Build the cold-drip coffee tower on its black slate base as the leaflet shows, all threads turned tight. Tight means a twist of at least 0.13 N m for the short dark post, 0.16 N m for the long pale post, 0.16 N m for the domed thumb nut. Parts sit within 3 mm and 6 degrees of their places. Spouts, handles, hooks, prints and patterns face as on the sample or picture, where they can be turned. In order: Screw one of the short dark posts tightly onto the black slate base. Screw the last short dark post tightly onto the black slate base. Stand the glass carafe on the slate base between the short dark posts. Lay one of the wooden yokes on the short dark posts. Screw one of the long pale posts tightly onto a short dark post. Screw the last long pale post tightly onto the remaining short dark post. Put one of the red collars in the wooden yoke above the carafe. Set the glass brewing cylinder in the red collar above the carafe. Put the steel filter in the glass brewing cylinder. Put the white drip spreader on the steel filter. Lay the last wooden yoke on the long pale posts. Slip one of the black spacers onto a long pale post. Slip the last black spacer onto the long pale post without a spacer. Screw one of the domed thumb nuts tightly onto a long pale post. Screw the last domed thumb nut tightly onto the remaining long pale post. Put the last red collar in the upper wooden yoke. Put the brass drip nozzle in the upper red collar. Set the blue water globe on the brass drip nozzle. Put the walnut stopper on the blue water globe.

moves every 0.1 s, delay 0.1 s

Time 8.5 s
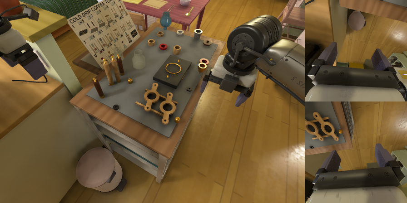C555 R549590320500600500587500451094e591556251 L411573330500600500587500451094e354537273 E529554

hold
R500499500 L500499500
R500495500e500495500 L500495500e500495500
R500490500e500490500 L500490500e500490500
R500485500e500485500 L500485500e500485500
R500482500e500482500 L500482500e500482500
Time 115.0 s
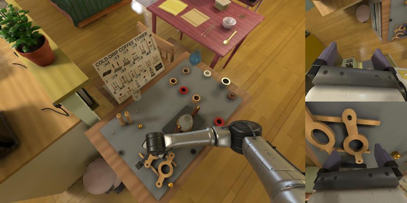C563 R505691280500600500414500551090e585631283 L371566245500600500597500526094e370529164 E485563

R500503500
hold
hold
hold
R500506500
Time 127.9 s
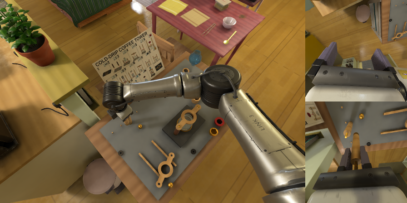C563 R472649310500600500576501435023e552588311 L371565245500600500597500526094e370529164 E485563

R539485477500459499500
R540485481499458499500
R541485486499458500500
R542485491499458500500
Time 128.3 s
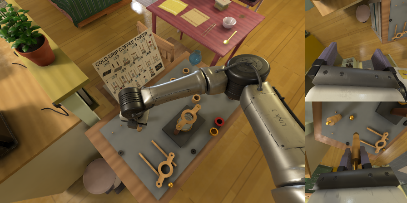C563 R488642301500600501600500491023e567581314 L371565245500600500597500526094e370529164 E485563

R542486496500458499500
R543485500500458499500
R544485504499459499500
R545485508499459500500
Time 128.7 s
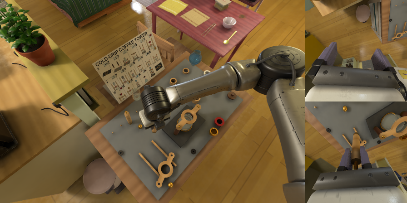C563 R506635298500600501587500550023e585573313 L371565245500600500597500526094e370529164 E485563

R544486510500460500500e546481486
R542487510500462500500e541482484
R535492509500468499500
R527499507500475500500
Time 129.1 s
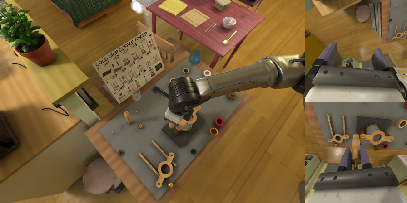C563 R525629302500600500544500590023e604566307 L371565245500600500597500526094e370529164 E485563

R516507504500484500500
R508511502500492500500
R503508501500497500500
hold
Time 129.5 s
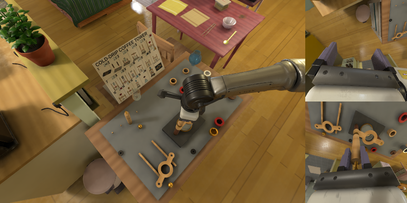C563 R533632304500600500520500598023e612566303 L371565245500600500597500526094e370529164 E485563

hold
hold
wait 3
R500503500
R500507500
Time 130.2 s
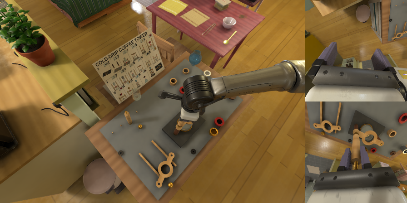C563 R533632304500600500519500598023e613566303 L371565245500600500597500526094e370529164 E485563

R500509500
R500509500
R500508500
R500507500
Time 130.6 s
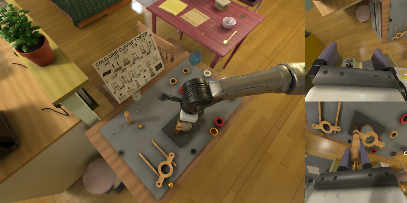C563 R533636304500600500519500598023e612568303 L371565245500600500597500526094e370529164 E485563

hold
hold
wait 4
R500500500500503500500
R500500500500521500500
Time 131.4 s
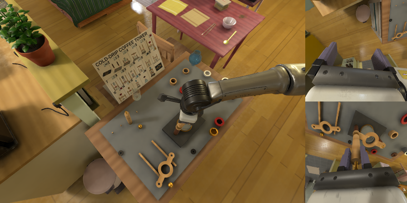C563 R533637304500600500519500598023e612569303 L371565245500600500597500526094e370529164 E485563

R500500500500541500500e500504499
R500500500500551500500
R500500500500553500500
R500500500500553500500
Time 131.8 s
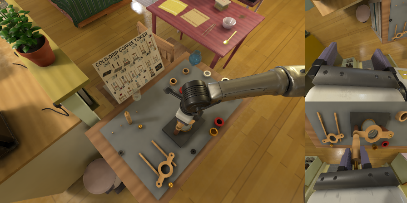C563 R533638304500600500564500577023e612571303 L371566245500600500597500526094e370529164 E485563

R500500500500552500500e500506499
R500500500500552500500
R500500500500553500500
R500500500500553500500e499505499
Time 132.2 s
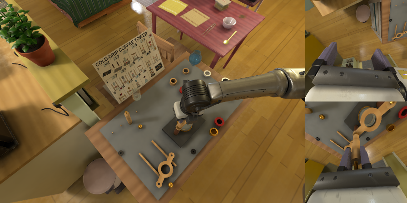C563 R533637304500600500599500511023e613574302 L371566245500600500597500526094e370529164 E485563

R500500500500553500500
R500500500500553500500
R500500500500552500500
R500500501500553500500e500505499
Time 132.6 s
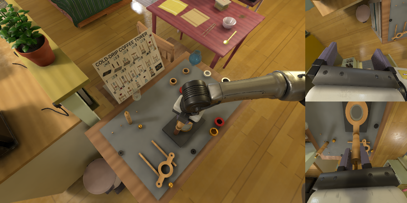C563 R533637304500600500578500437023e613576302 L371565245500600500597500526094e370529164 E485563

R500500501500553500500
R500500500500552500500
R500500500500552500500
R500500501500553500500e501506498
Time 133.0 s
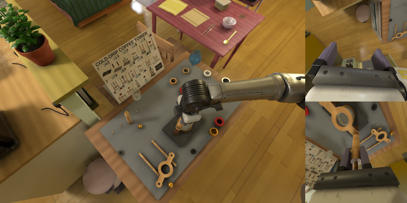C563 R533637304500600500512500401023e614579301 L371565245500600500597500526094e370529164 E485563

R500500501500553500500
R500500500500553500500
R500500500500553500500e501506498
R500500501500553500500
